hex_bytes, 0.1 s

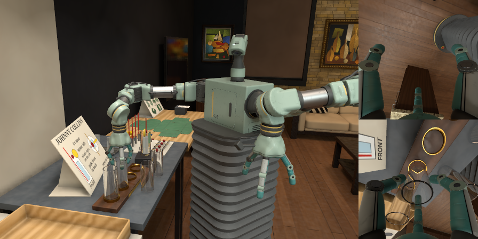R -256 526 1181, 0 100 0, 98 0 -21, 58, tips 0 -38 147, 30 18 147, -32 19 147. L 264 398 773, 0 100 0, -55 0 83, 142, tips 0 82 147, 71 -41 147, -71 -41 147. Base. Camera 670, 0 26 97, 100 -1 0

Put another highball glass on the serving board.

8007FF7B38008008008D78007E980180A8118017F6811800800800800800800800000800800800800800800800800800800800800
